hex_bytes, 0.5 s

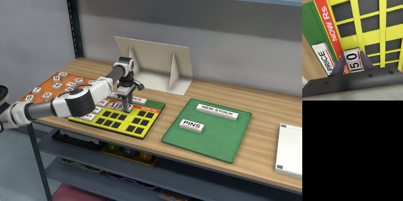R -122 875 1300, 0 100 1, -37 1 -93, 45. Base. Camera 1801, -1 55 84, 100 1 0

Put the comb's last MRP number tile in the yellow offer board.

7FA8058877FD80081AAE7800800800
